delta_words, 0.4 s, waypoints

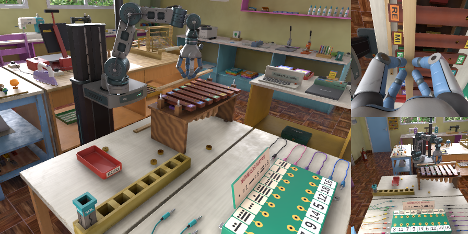R 86 352 1231, -1 100 1, 14 1 -99, 25, tips 0 -22 155, 22 0 155, 0 22 155, -22 0 155. Base. Camera 642, 2 44 90, 100 -5 0

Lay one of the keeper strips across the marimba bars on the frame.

R right 6 up 1 near 4 tipaway 0 close 15t500523486i465500475m500465476r536500475
